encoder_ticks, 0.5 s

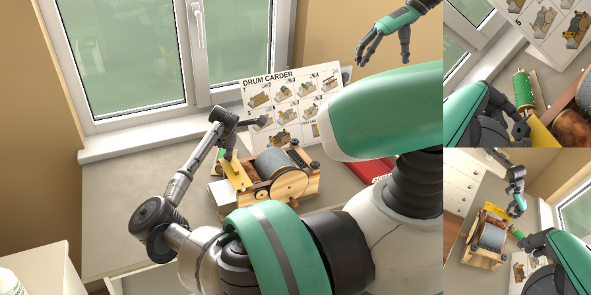R joints 91 53 -40 70 104 -113 -45, 477 -335 1280, -1 1 -100, 28 96 1, 96, tips 15 -12 123, 21 106 124, 4 106 125, -13 107 122, -28 104 102. L joints 65 27 -58 86 42 -74 33, 603 70 995, 0 1 -100, -97 26 0, 12, tips 15 -28 125, 15 -68 126, 6 -43 74, -10 -40 66, -21 -39 60. Torso joints 316. Base. Camera -216 330 1655, 77 -23 -59, -32 -95 -5
3085,2649,1598,2839,3236,764,1534,96,15,-12,123,21,106,124,4,106,125,-13,107,122,-28,104,102,2783,2353,1389,3025,2524,1207,2429,12,15,-28,125,15,-68,126,6,-43,74,-10,-40,66,-21,-39,60,316,0,0,2048

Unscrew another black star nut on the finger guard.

3085,2650,1599,2841,3237,764,1534,96,15,-12,123,21,106,124,4,106,125,-13,107,122,-28,104,102,2782,2354,1389,3027,2524,1207,2429,0,15,-36,122,16,-57,123,6,-43,69,-10,-40,61,-20,-39,55,316,0,0,2048
